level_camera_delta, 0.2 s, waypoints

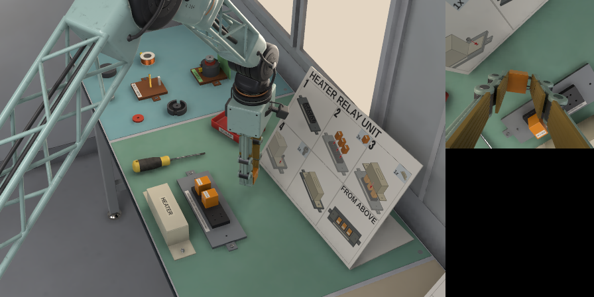R 65 1130 1182, 0 100 0, -35 0 -94, 42. Base. Camera 1206, 0 67 75, 100 0 0

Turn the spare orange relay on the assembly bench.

R501504501500470501491 B500500500
